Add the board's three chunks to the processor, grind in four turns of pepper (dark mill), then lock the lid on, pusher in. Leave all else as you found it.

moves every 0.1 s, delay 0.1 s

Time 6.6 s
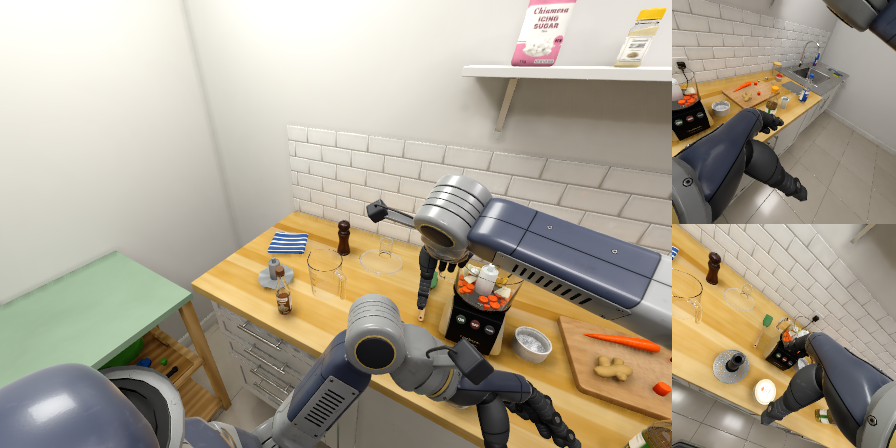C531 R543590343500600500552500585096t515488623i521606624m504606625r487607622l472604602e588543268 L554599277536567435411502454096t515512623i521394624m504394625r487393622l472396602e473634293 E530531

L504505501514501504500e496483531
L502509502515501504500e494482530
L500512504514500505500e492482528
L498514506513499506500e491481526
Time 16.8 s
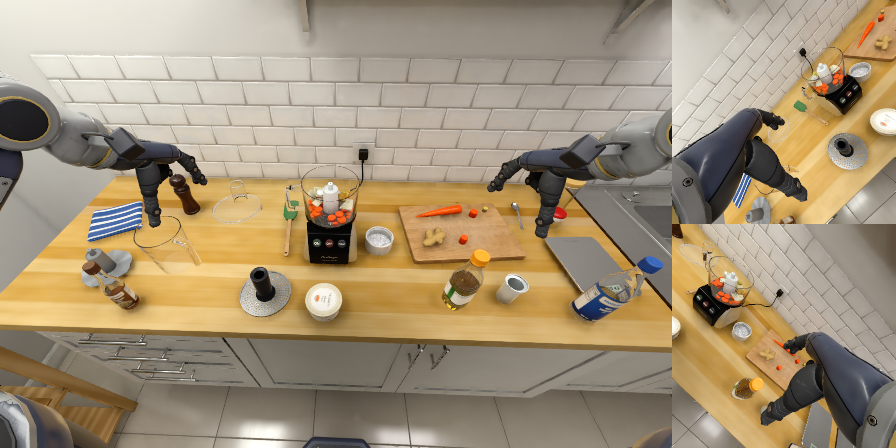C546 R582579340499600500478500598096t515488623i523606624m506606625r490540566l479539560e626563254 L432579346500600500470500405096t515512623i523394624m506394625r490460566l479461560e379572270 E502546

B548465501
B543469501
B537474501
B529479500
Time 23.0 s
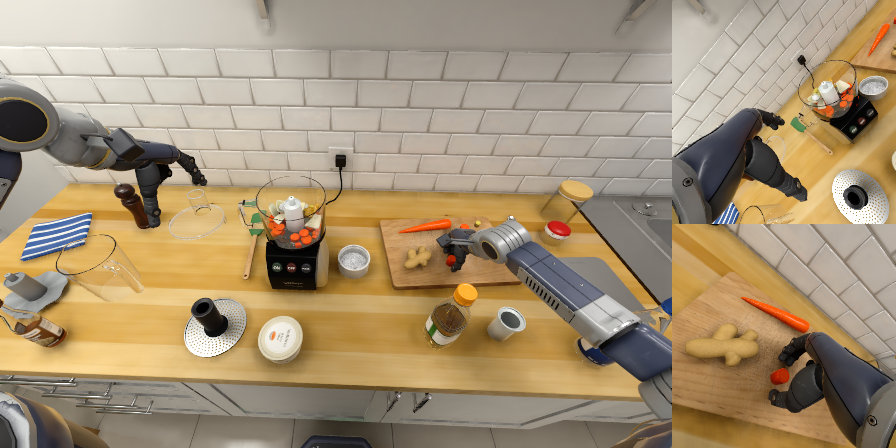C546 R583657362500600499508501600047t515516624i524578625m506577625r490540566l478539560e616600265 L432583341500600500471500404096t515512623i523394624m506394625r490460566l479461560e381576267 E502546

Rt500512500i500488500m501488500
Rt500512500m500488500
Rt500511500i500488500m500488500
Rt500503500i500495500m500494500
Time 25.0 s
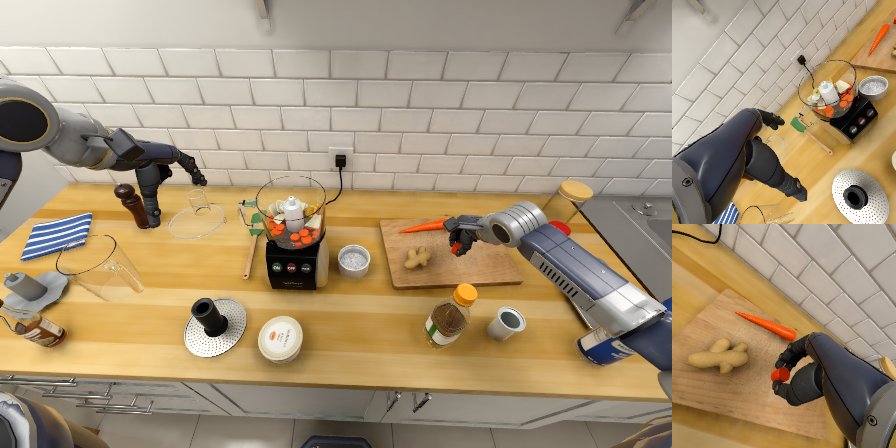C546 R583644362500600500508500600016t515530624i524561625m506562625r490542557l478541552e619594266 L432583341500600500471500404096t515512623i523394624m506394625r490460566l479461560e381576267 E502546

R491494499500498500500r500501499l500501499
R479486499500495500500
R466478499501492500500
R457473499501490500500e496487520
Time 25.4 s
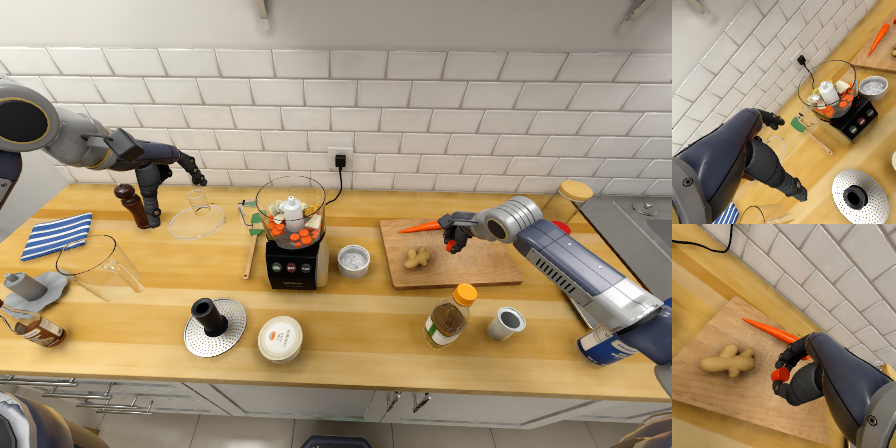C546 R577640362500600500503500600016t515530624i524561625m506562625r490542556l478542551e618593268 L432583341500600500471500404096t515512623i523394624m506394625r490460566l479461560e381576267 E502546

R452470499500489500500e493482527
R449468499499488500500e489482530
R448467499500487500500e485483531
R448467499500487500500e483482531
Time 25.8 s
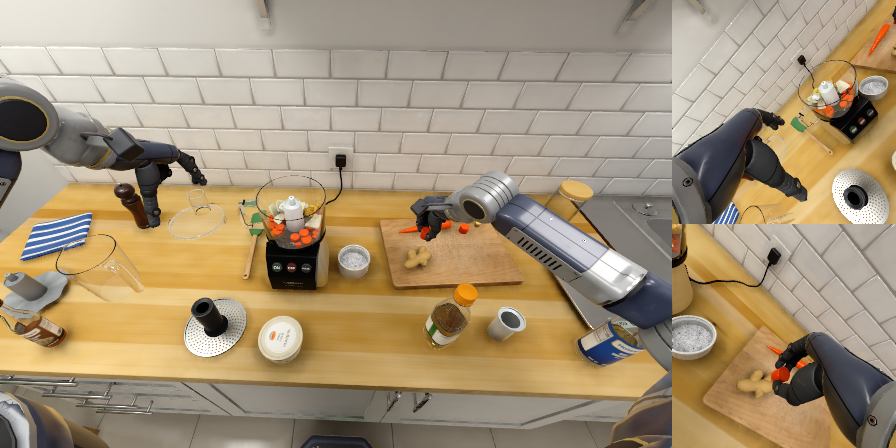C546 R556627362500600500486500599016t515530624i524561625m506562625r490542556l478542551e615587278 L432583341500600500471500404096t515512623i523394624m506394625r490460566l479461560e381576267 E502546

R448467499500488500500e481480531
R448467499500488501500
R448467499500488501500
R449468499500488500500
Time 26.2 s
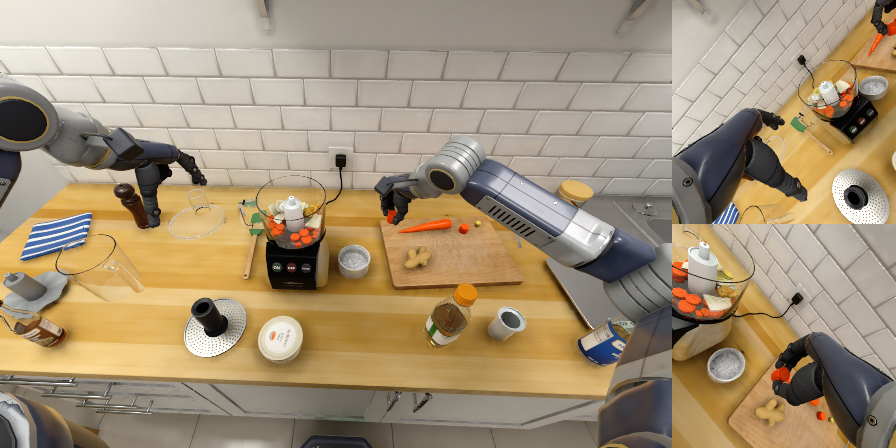C546 R531609364500600500467500594016t515530624i524561625m506562625r490543556l478542551e605575294 L430580343500600500471500404096t515512623i523394624m506394625r490460566l479461560e379572270 E502546

R449468499500488500500e468479527
R448469499500488501500e465479525
R446473499500487501500e461483523
R444479499500487500500e457486521
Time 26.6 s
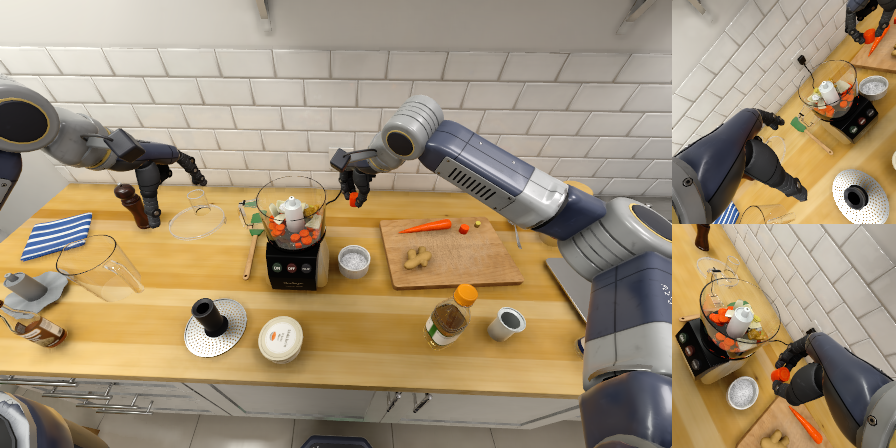C546 R507598362500600499448501585016t515530624i524561625m506562625r490543556l478542551e588568306 L432583341500600500471500404096t515512623i523394624m506394625r490460566l479461560e382576267 E502546

R442485499501488500500e455487518
R442490499501488501500
R445494498501488501500
R450497498501490501500t501511497i499495499m500494498r500501500
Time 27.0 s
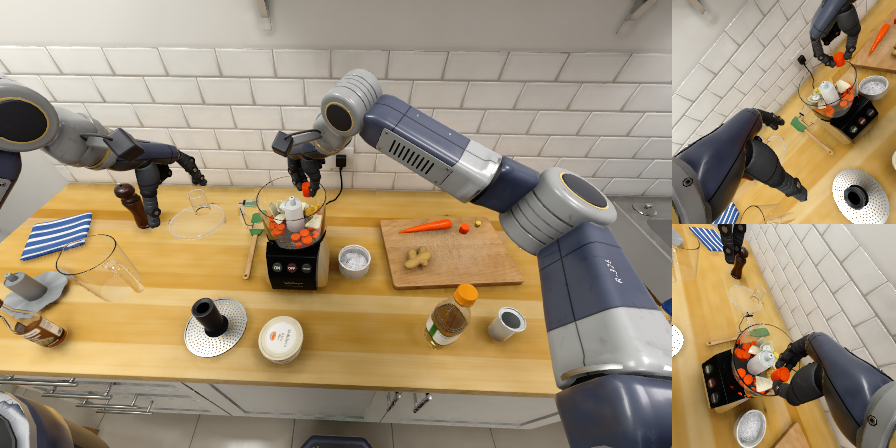C546 R484594362500600500435501576016t515530624i524561625m506562625r490543556l478542551e573564311 L432583341500600500471500404096t515512623i523394624m506394625r490460566l479461560e382576267 E502546

R461498499500492501500t501513496i499495498m500493497
R474498499500494500500i499494498e474496502
R488499499t501513496e486494500
R498499499e496498500
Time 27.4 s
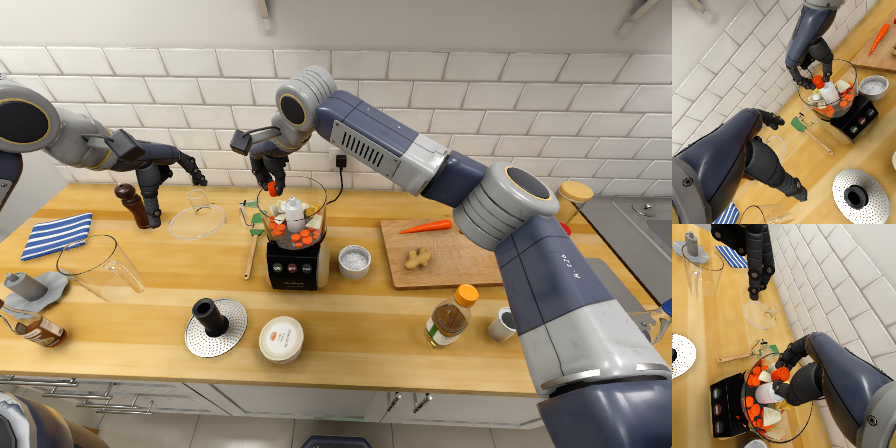C546 R469593362501600499427501568016t515531624i524561625m507562625r490543556l478542551e558563313 L432584341500600500471500404096t515512623i523394624m506394625r490460566l479461560e382576267 E502546

hold
hold
hold
hold
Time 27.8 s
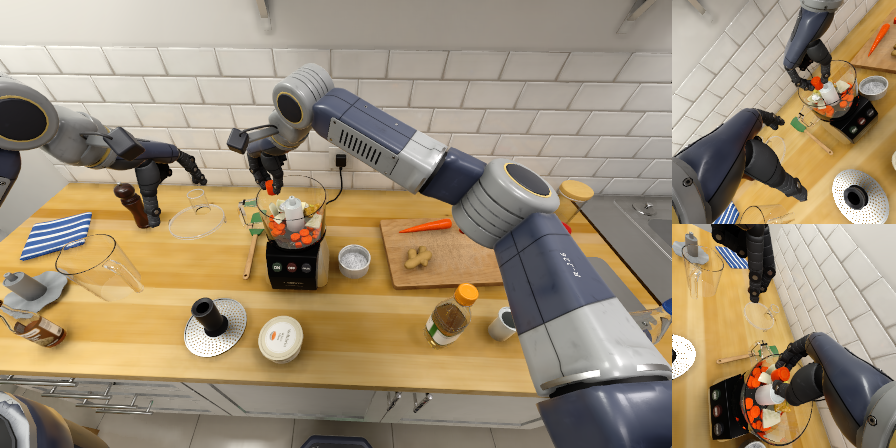C546 R466589365500600500427500568016t515531624i524561625m507562625r490543556l478542551e555559315 L430579343500600500471500404096t515512623i523394624m506394625r490460566l479461560e380572270 E502546

R501500497
hold
hold
hold
hold
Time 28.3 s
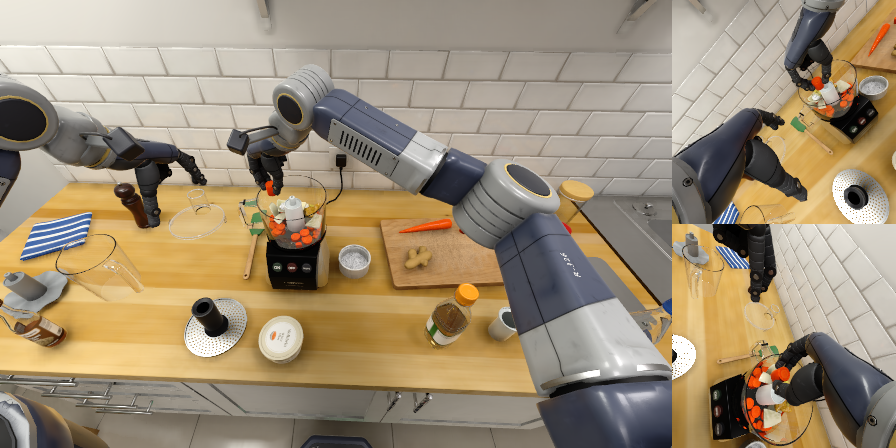C546 R467589364500600500427500568016t515531624i524561625m507562625r490543556l478542551e555559315 L430579343500600500471500404096t515512623i523394624m506394625r490460566l479461560e380572270 E502546

R502506499
R502514499
R502520498
R502522499
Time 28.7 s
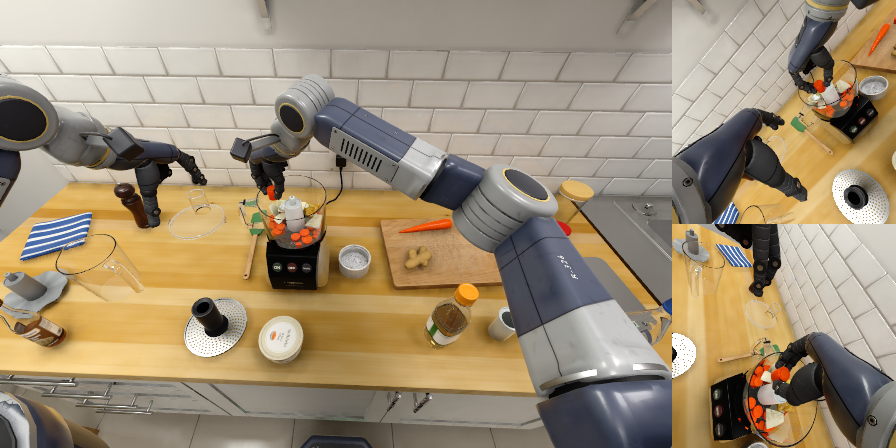C546 R467593364500600500427500568016t515531624i524561625m507562625r490543556l478542551e555561315 L430579343500600500471500404096t515512623i523394624m506394625r490460566l479461560e380572270 E502546

R502523499
R502522499
R501520498
R501516498t501510498i499496499m499494498e501507499
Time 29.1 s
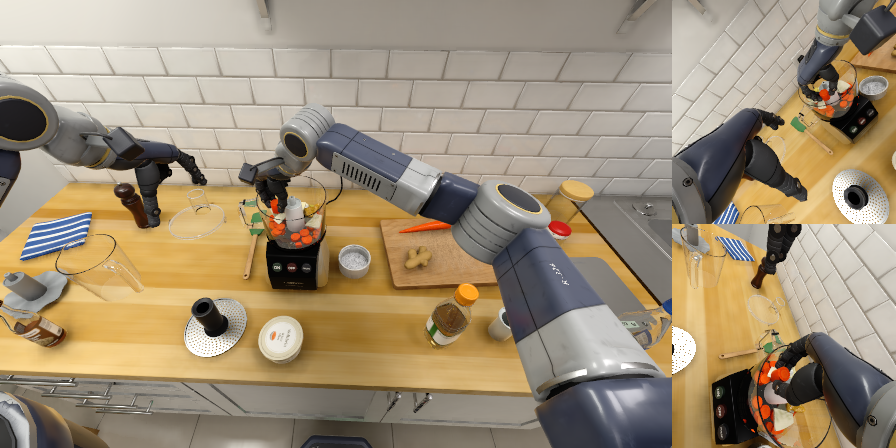C546 R467604364500600500427500568016t515531624i524561625m507562625r490543556l478542551e557567315 L430579343500600500471500404096t515512623i523394624m506394625r490460566l479461560e380572270 E502546

R501508499t500503499i500499499m500498499e502502499
R501502499t500499500i500501500m500501500
Rt500498500i500502500m500502500
Rt500497500i500503500m500503500
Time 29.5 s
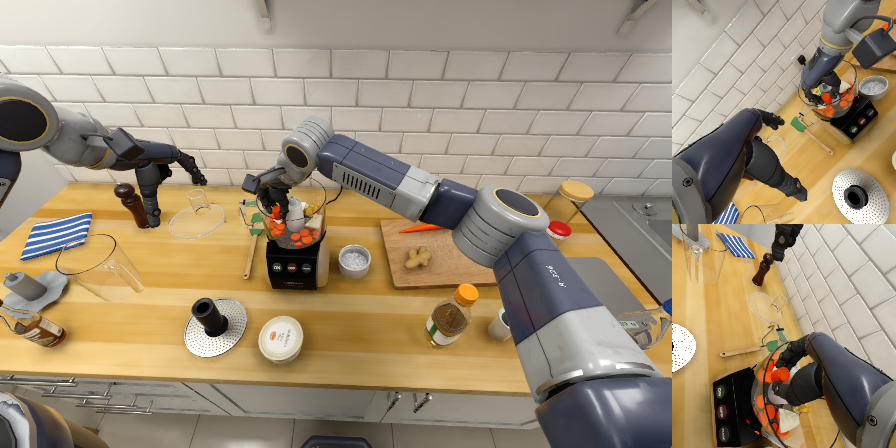C546 R467607364500600500427500568019t515529624i524562625m507563626r490543556l478542551e557568315 L430580343500600500471500404096t515512623i523394624m506394625r490460566l479461560e380572270 E502546

Rt500496500i500504500m500504500
Rt500495500i500506500m500507500r500498503l500498504
Ri500506501r500499503l500499503
Rr500498506l501498505
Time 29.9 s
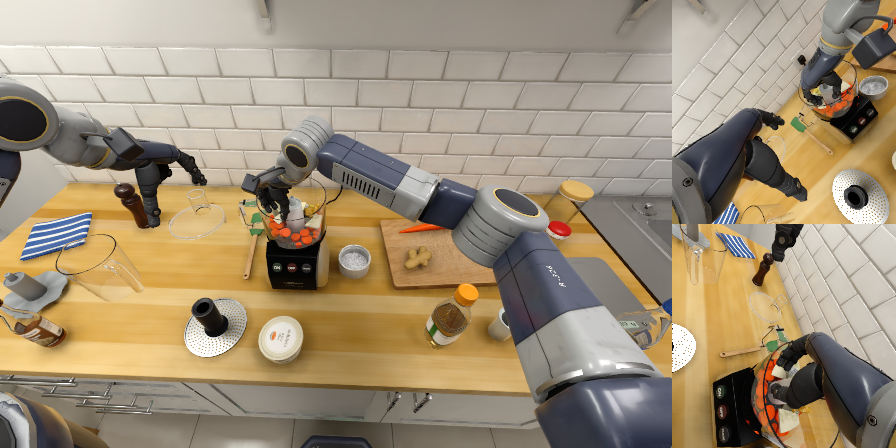C546 R467607364500600500427500568029t515524624i524568625m506569626r490542558l478541553e557568315 L430580343500600500471500404096t515512623i523394624m506394625r490460566l479461560e380572270 E502546

Rr500499504l500500503
Rl500500503
Rr500500502l500500502
Rr500500502
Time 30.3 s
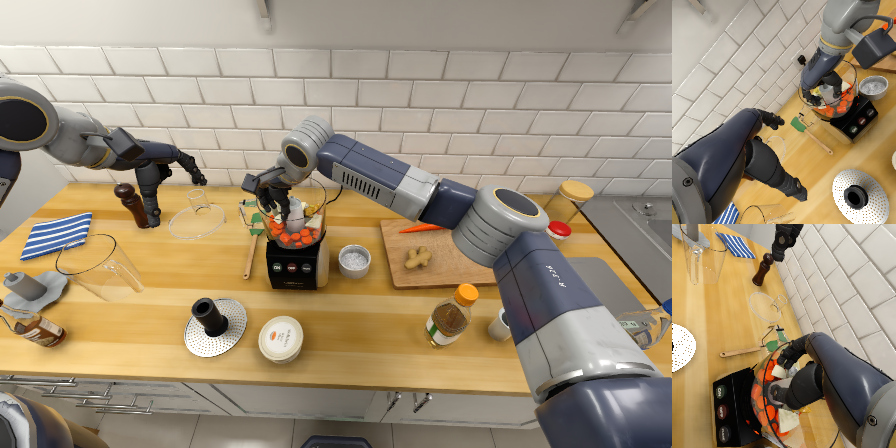C546 R467607364500600500427500568033t515523624i524571626m506571626r490541562l478540557e557568315 L430580343500600500471500404096t515512623i523394624m506394625r490460566l479461560e380572270 E502546

Rr500500502l501500501
Rr500500502l501500501
R501498498
R501489498l500499501
R502477499
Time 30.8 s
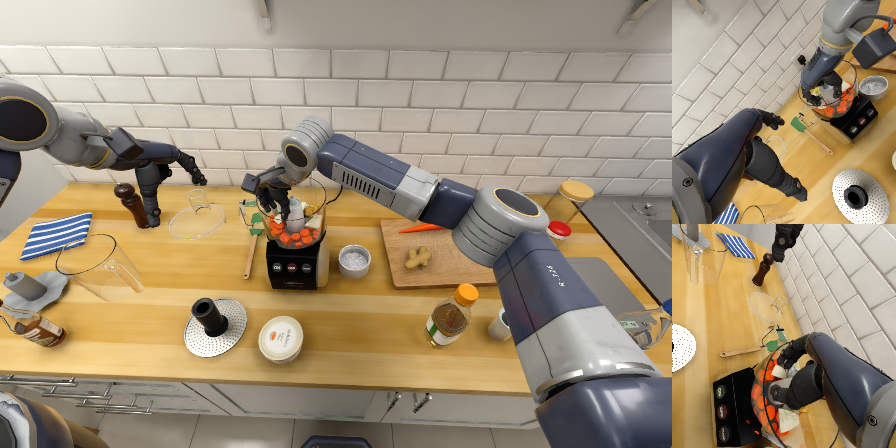C546 R467607364500600500427500568033t515523624i524571626m506571626r490541565l479540559e557568315 L430580343500600500471500404096t515512623i523394624m506394625r490460566l479461560e380572270 E502546

R503465499
R507459500500501500500t500496500i500504500m500504500
R525468504500505500500t500493500i500507500m500507500e514483500
R544482508500510500500e531491498
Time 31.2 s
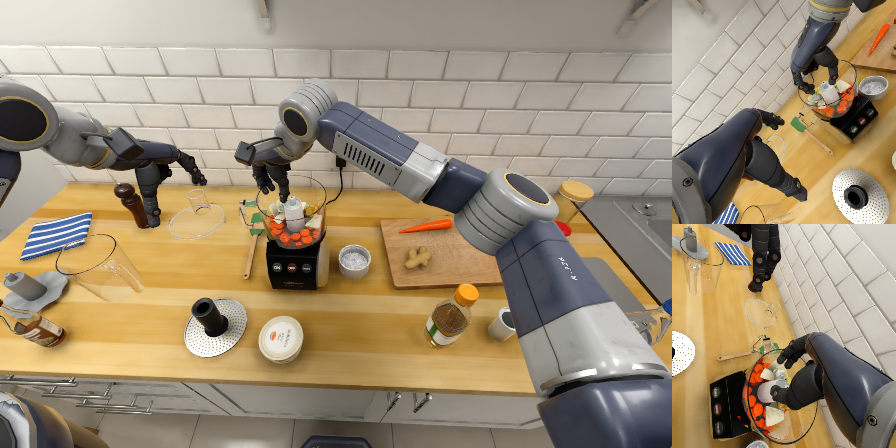C546 R469592365500600500428500569037t515521624i524573626m506573626r490541565l478539559e557562315 L430580343500600500471500404096t515512623i523394624m506394625r490460566l479461560e380572270 E502546

R555492511500512500500e539498495
R559498512500513500500e540501493
R559502511500513500500e539504489
R558505511500513500500e535506489
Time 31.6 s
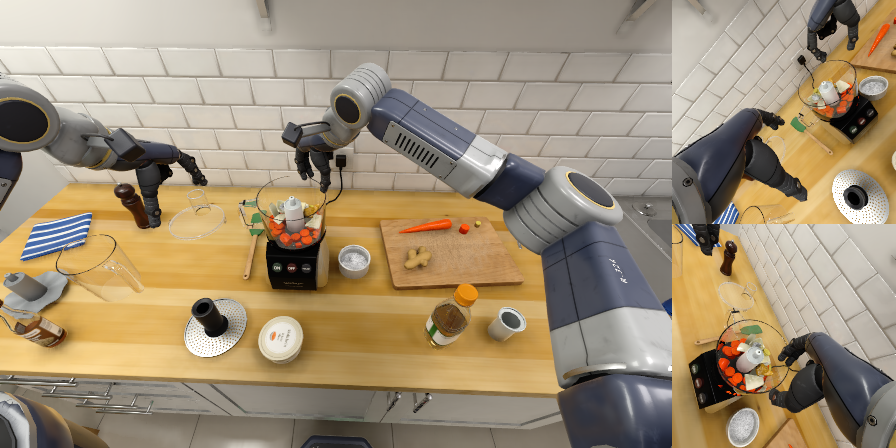C546 R498593368500600500444500583046t515516624i524578626m507578626r490541565l478539559e579564310 L432583341500600500471500404096t515512623i523394624m506394625r490460566l479461560e382576267 E502546

R557509511500513500500e532507488
R556513511500513500500e531508486
R555518511500513500500
R555522511500513500500
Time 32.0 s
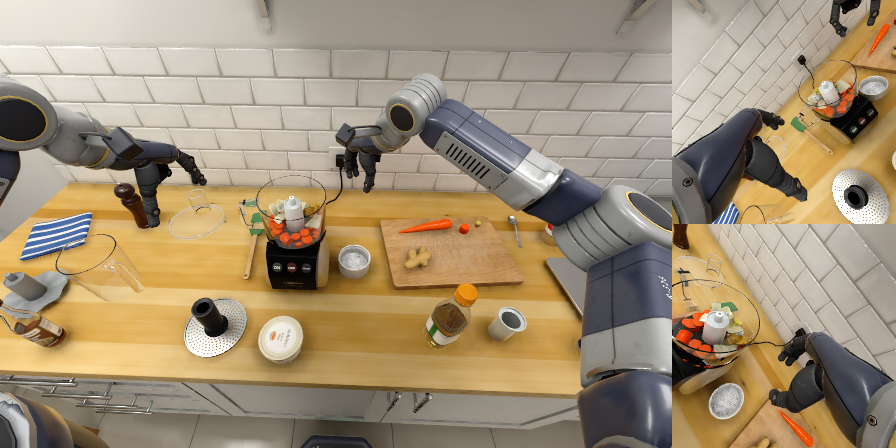C546 R517594376500600500459500591046t515516624i524578626m506578626r490541565l478539559e588563307 L430579343500600500471500404096t515512623i523394624m506394625r490460566l479461560e380572270 E502546

R554524511500513500500
R554524510500513499500e520510485
R553524510500513499500e518509485
R553524510500513500500e516511485
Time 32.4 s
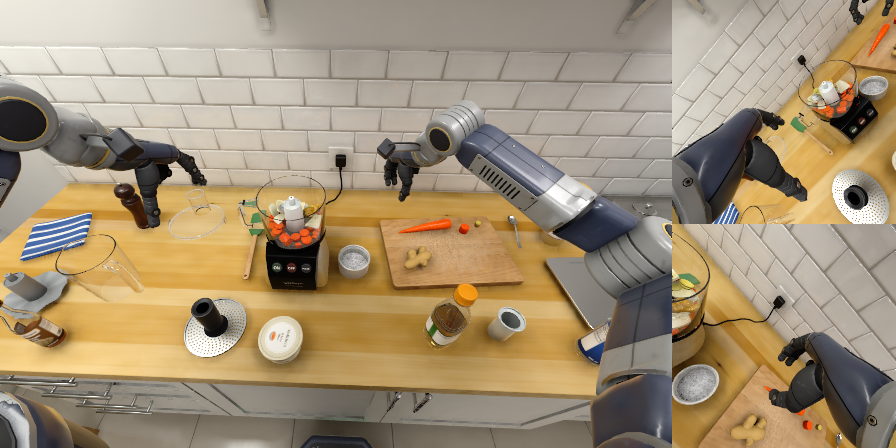C546 R542608379500600500478500598047t515516624i524578626m506578626r490541565l478539559e601573298 L432583341500600500471500404096t515512623i523394624m506394625r490460566l479461560e381576267 E502546

R553524510500513500500
R553524511500513500500
R553524511500513500500
R553524511500513500500e506508491
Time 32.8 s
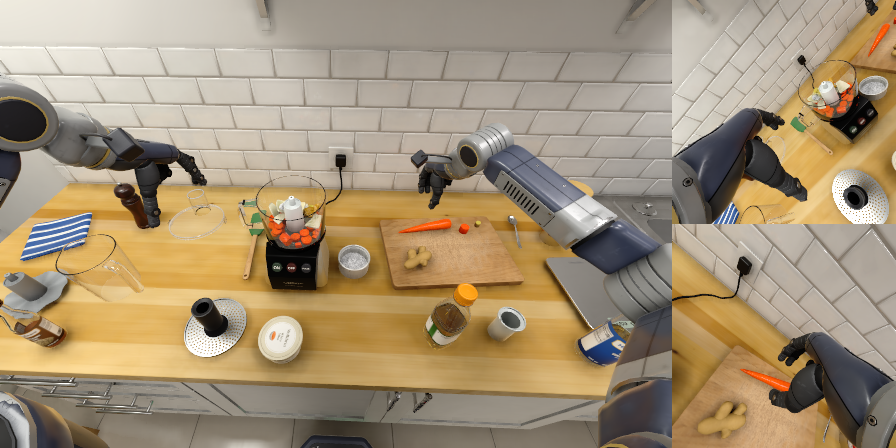C546 R566619384500600500498500600047t515516624i524578626m506578626r490541565l478539559e607578291 L432583341500600500471500404096t515512623i523394624m506394625r490460566l479461560e381576267 E502546

R553524510501513499500e504506494
R552523510501513499500e501507497
R549522509500512500500e499507498
R544520508500511500500e497505501
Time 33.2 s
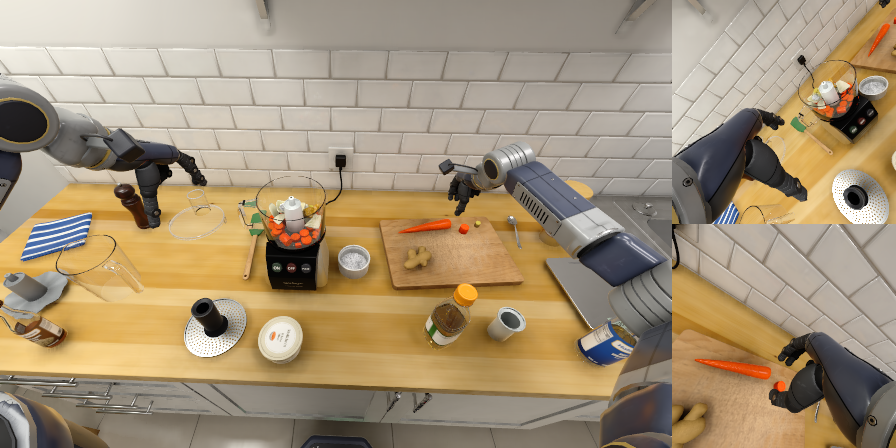C546 R588630389500600500517500599047t515516624i524578626m506578626r490541565l478539559e609582288 L432583341500600500471500404096t515512623i523394624m506394625r490460566l479461560e381576267 E502546

R534515507501509499500
R523510504501506499500
R512505501
hold
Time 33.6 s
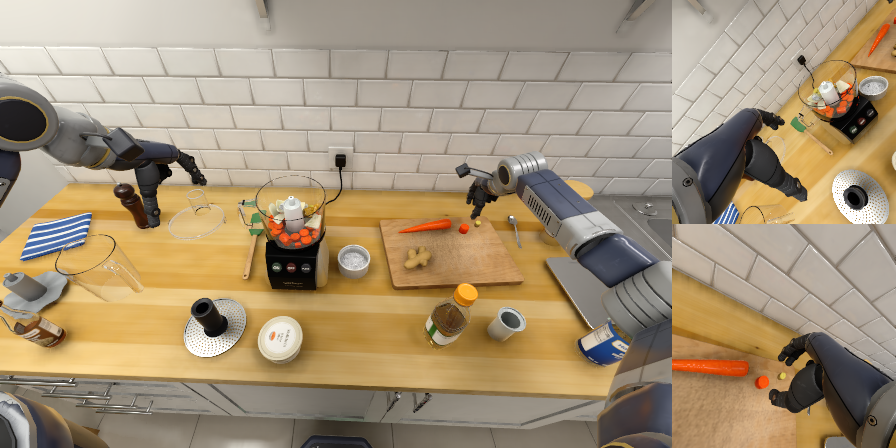C546 R600633394500600500528500596047t515516624i524578626m506578626r490541565l478539559e606580290 L430579343500600500471500404096t515512623i523394624m506394625r490460566l479461560e379572269 E502546

hold
R499498499500500500500
hold
R500501499
R500510499
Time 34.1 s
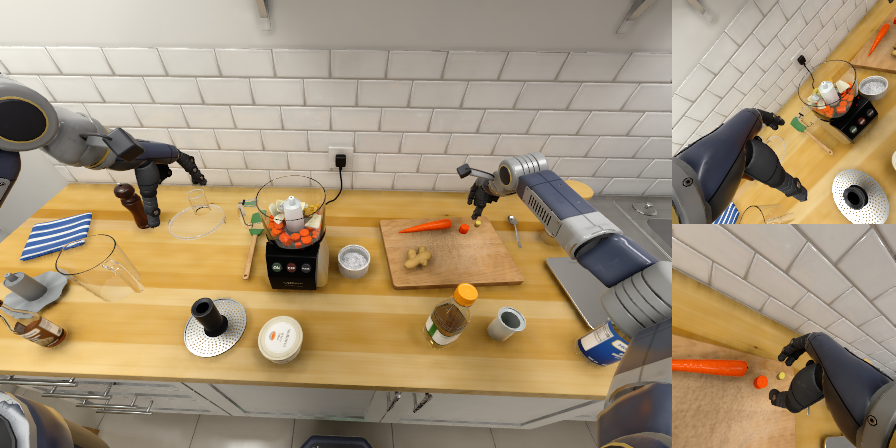C546 R600633394500600500528500596047t515516624i524578626m506578626r490541565l478539559e606580291 L430579343500600500471500404096t515512623i523394624m506394625r490460566l479461560e379572270 E502546

R499520499
R499526498
R500529498
R500525499
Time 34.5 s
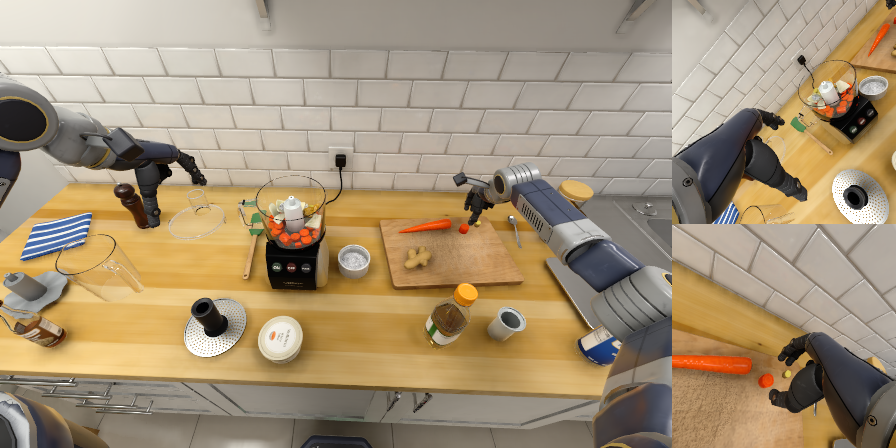C546 R600640394500600500528500596047t515516624i524578626m506578626r490541565l478539559e604584291 L430579343500600500471500404096t515512623i523394624m506394625r490460566l479461560e379572270 E502546

R500520499
R499517498
R500515498e495503503
R500509498
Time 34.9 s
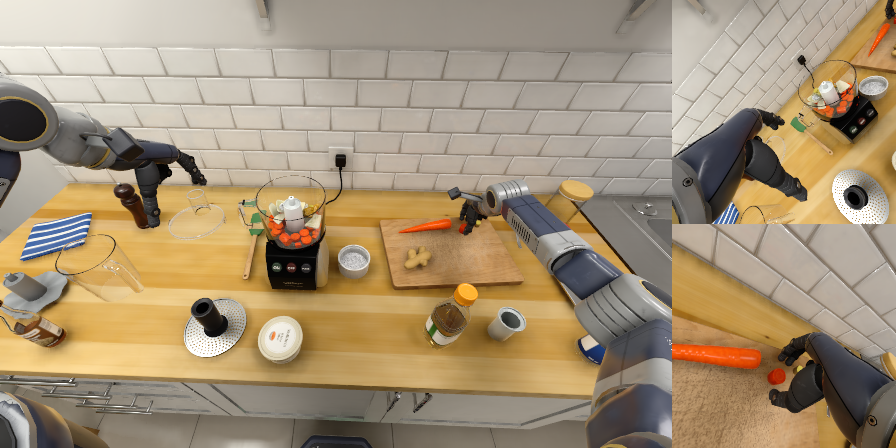C546 R600651394500600500528500596047t515516624i524578626m506578626r490541565l478539559e601589291 L430579343500600500471500404096t515512623i523394624m506394625r490460566l479461560e379572269 E502546

R500502499
hold
Rt500505500i500495499m500495499
Rt500513500i500487499m500487499
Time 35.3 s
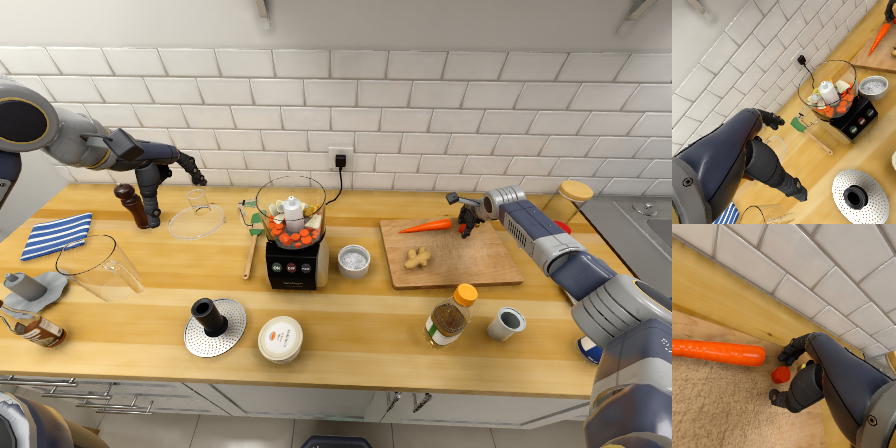C546 R602657392500600500528500596047t515516624i524578626m506578626r490541565l478539559e603592289 L432583341500600500471500404096t515512623i523394624m506394625r490460566l479461560e381576267 E502546

Ri500487500m500488500
Rt500511500i500489500m500489500
Rt500501500i499499500m500499500
Rt501506498i499499499m500498498r500500499l501500499
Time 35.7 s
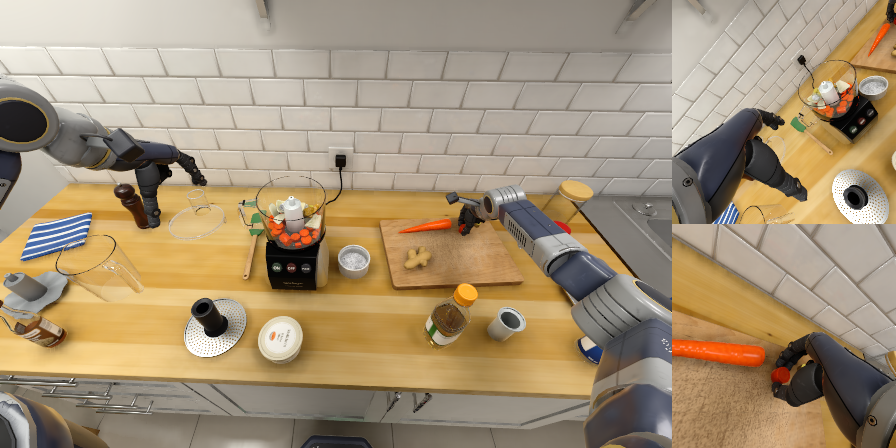C546 R602657392500600500528500596022t515528624i524564625m507565626r490541565l478539559e603592289 L432583341500600500471500404096t515512623i523394624m506394625r490460566l479461560e381576267 E502546

Rt501512496i499497498m499496497r500500497l501500497
Ri499495499m499494498
R500498499t501511497i499494499m500493498r500500497l501500497
R500492499r500500497
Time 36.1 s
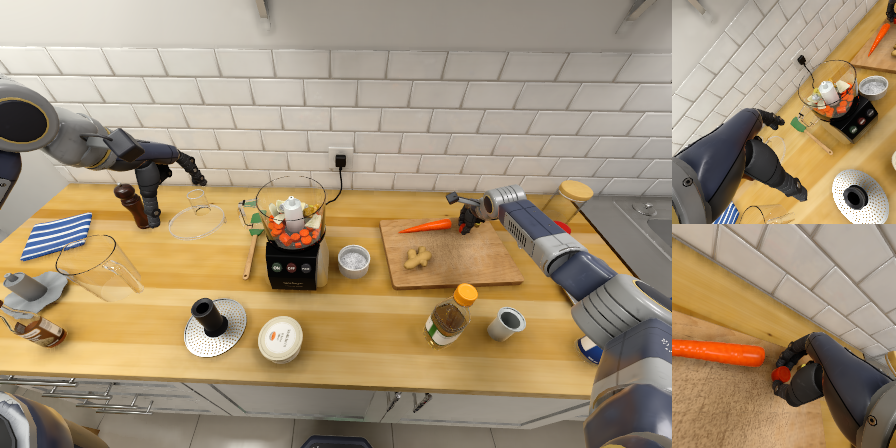C546 R602657392500600500528500596019t515531623i523564625m506566625r490541563l479539557e603592289 L432583341500600500471500404096t515512623i523394624m506394625r490460566l479461560e381576267 E502546

R500485498t500509498l500500498
R500478498t500507499i500496499m500495499r500500497l500500498
R500475499l500500498
R500477499t501508498i500497499r500501497l500501498
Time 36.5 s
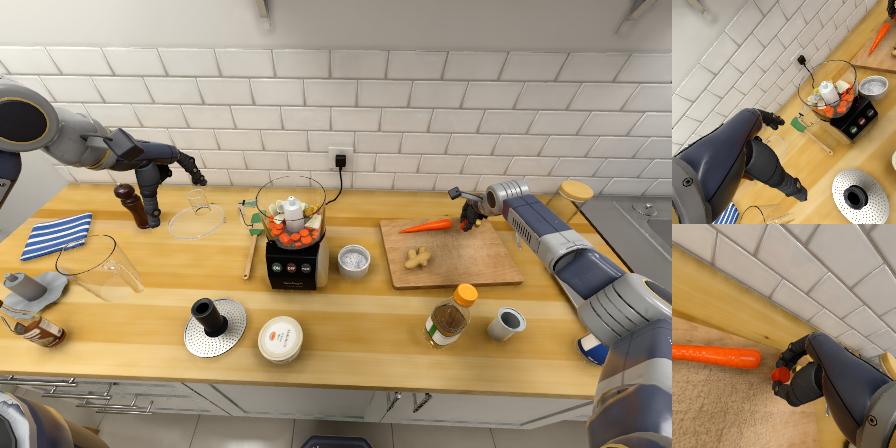C546 R602651392500600500528500596020t515529624i523563625m507565625r490540560l479539554e605591288 L432583341500600500471500404096t515512623i523394624m506394625r490460566l479461560e381576267 E502546

R500484499
R500491499
Rr499501499l500501499
hold
